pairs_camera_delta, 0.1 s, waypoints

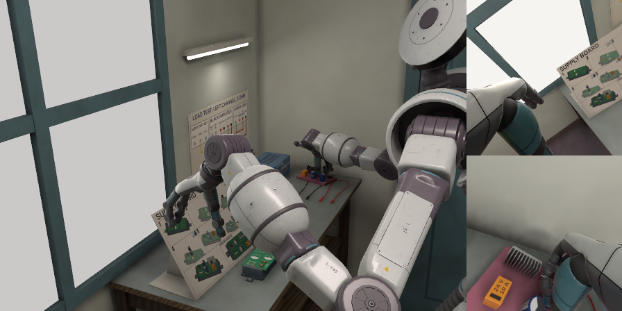R 453 106 2430, 4 95 31, 73 -24 64, 0, tips 24 49 134, 27 74 135, 9 54 93. L -93 178 1244, 3 95 32, 85 14 -51, 119, tips 21 14 152, 30 -130 154, 6 -130 154. Base. Camera 905, -3 -95 -32

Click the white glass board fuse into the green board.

R: position x=+1 y=+1 z=+1 rotation rx=-0.1 ry=-0.4 rz=-0.3 thumb thumb_x=+0 thumb_y=+3 thumb_z=-2 index index_x=+0 index_y=-4 index_z=-1 middle middle_x=+0 middle_y=-1 middle_z=-4 | L: position x=+0 y=+0 z=+0 | base forward=+0 left=+0 turn_left=+0.0
